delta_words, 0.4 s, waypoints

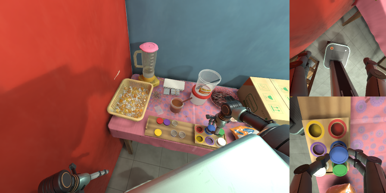R 435 785 357, 0 100 0, 22 0 98, 40, tips 0 -27 144, 12 31 147, -12 29 146. L -250 733 63, 15 98 12, 83 -19 52, 126, tips 0 75 145, 12 -74 147, -12 -74 147. Base. Camera 863, 0 79 62, 100 0 0

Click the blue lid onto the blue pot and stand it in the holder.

R right 1 down 16 tipaway 0 close 14t500528489i500475493m500478493 L left 1 B500500500
